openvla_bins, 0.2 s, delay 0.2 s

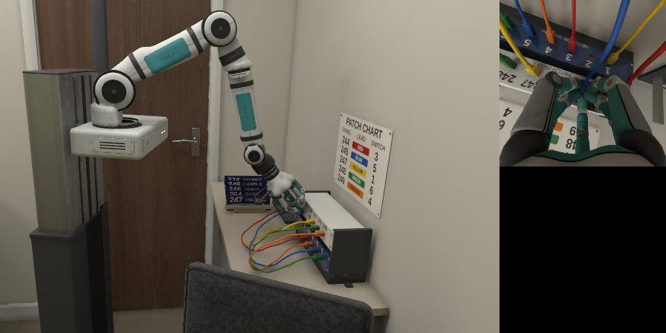R 172 144 1366, 62 76 22, 37 -53 76, 10, tips 0 -18 145, 17 2 143, 6 8 141, -7 8 141, -7 -5 140. Base. Camera 651, 5 -96 -27

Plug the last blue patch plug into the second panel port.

129 128 129 128 127 125 0 128 133 124 121 130 122 124 121 123 133 121 122 135 131 123 128 128 128
